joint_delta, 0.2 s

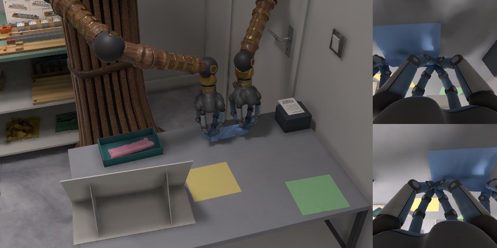R joints 0 85 -114 87 71 -69 65, 640 157 58, 23 -6 -97, 84 51 17, 6, tips 0 -13 179, 12 0 179, 0 12 179, -12 0 179. L joints 52 94 -125 107 70 -46 4, 678 306 59, 23 -6 -97, -49 86 -17, 6, tips 0 13 178, 13 1 178, 0 -13 178, -12 -1 177. Torso joints 348. Base. Camera 1887 -675 1296, -68 39 -62, 50 86 -1

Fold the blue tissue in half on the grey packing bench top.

R490508485531455489547494t500501500i492504495m501492496r505501498 L533491499539413511559494t500497498i498499499m500504498r502501499 B500500500
